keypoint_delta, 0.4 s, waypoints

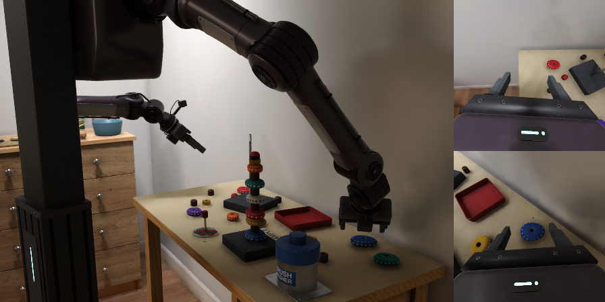R 328 399 1023, 19 67 72, 97 0 -25, 82. L -110 296 1557, 69 67 28, 37 0 -93, 79. Base. Camera 1214, 0 20 98, 100 2 0

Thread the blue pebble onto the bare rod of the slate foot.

R507529509501499501501499501 L500500500 B500500500
